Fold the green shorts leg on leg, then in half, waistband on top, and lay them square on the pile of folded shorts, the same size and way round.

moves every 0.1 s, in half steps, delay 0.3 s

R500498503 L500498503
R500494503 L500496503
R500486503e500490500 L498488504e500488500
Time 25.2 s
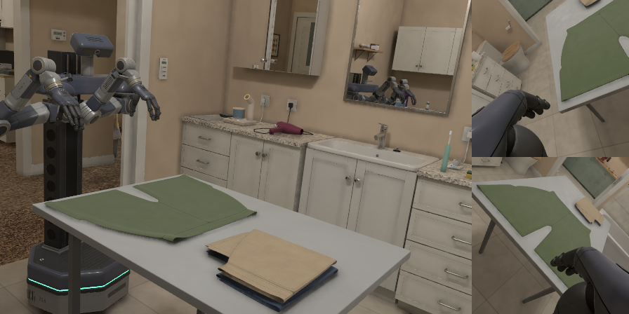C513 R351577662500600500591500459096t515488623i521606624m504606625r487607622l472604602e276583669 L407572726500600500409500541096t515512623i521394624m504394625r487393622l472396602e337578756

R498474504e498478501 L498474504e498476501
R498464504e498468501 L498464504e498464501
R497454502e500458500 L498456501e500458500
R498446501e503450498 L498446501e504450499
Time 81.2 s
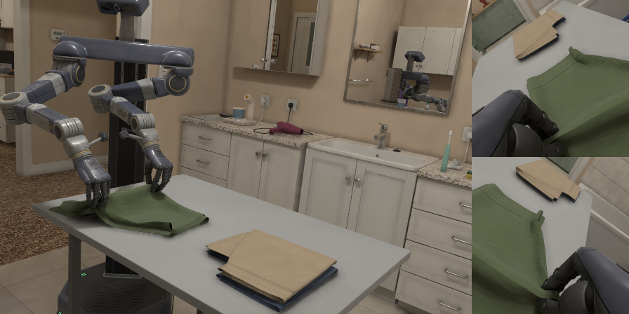C513 R411614566508599509579499439003t516534624i522551626m505552625r487547622l472549609e322558620 L443613607493599490421500561004t516469625i521450626m503450625r488455621l472451609e374551686

R501470502 L502470503
R502482503 L502484503
hold
hold
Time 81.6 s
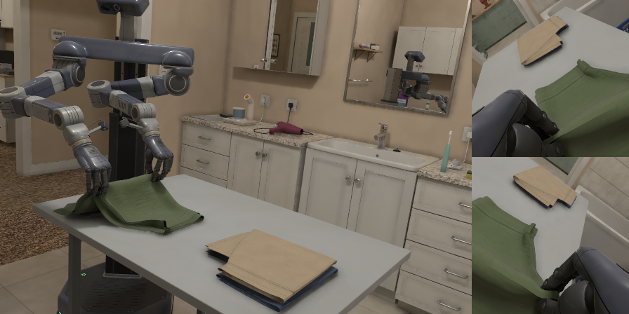C513 R411605566508599509579499439003t516534624i522551626m505552625r487547622l472549609e321553619 L443604607493599490421500561004t516469625i521450626m503450625r488455621l472451609e373547685

hold
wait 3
R501488502 L501494502
R501478502503502500500 L501488502501502502500
R501470502 L502480503
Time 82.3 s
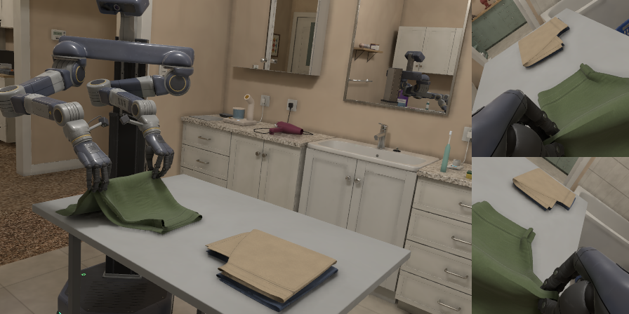C513 R411603566508599509579499439003t516534624i522551626m505552625r487547622l472549609e321552619 L443602607493599490421500561004t516469625i521450626m503450625r488455621l472451609e373546685

R501468502 L502472503
R500466503e499478493 L502466503e497476493
R500462503 L501462502
R500458503 L501458502
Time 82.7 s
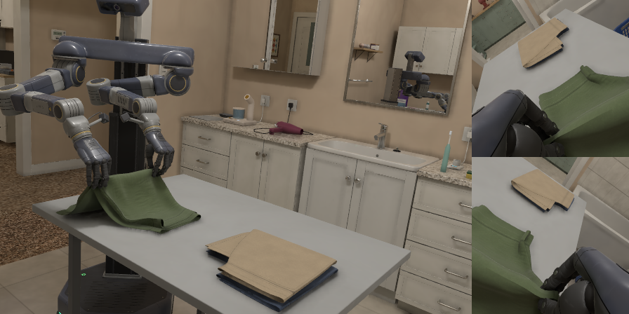C513 R411599565508599510579500438003t516534624i522551626m505552625r487547622l472549609e321551618 L443600607492599491421499562004t516469625i521450626m503450625r488455621l472451609e373545684

R501454502 L501456502
R501452502 L502452503
R502448503 L502450503
R502448503e503470495 L502448503e497468493
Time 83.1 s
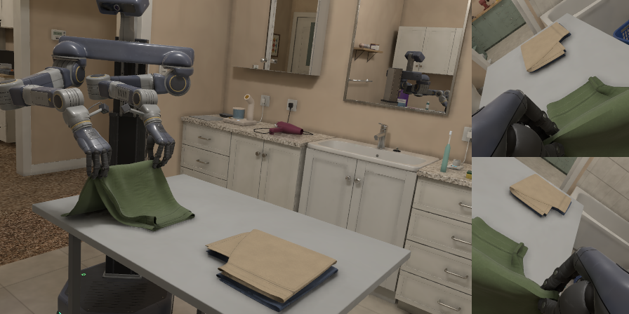C513 R411591566508599510579500438003t516534624i522551626m505552625r487547622l472549609e320546617 L444592607492599491421499562004t516469625i521450626m503450625r488455621l472451609e372540684

R501448502e503468495 L501448502e497466493
R500448503 L501448502
R500448503 L501450502
R501450502 L500450503
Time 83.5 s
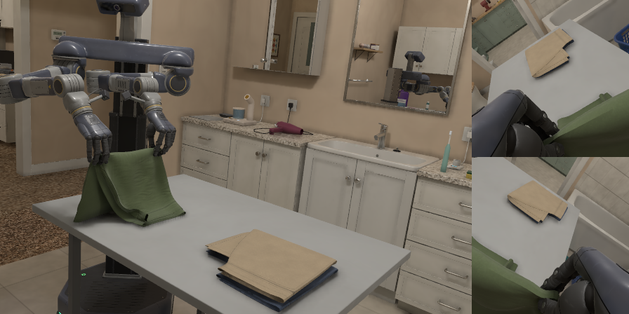C513 R411581565508599510579500438003t516534624i522551626m505552625r487547622l472549609e320541616 L444581607492599491421499562004t516469625i521449626m503450625r488455621l472451609e372534683

R500452500 L498454501e501494489
R498458501e506486498 L500458500e502508486
R497462502e503478498 L500464500e502504483
R493468503499504498500 L501468494500506500500e502488486
